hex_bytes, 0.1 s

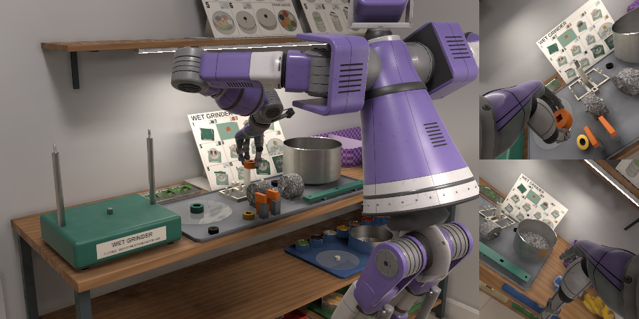R 532 319 1852, 0 100 0, -65 0 76, 96, tips 15 -12 123, 21 106 124, 4 106 125, -13 107 122. L 32 428 1587, 0 100 0, 59 0 -81, 38, tips 15 -19 124, 24 -71 125, 7 -71 125, -10 -42 56. Base. Camera 610, 0 26 97, 100 0 0

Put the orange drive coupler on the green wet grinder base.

8008008008008008000008008008008008008008008008008008008006CB815802800800800C33800800800800800800800800800800800800800800800
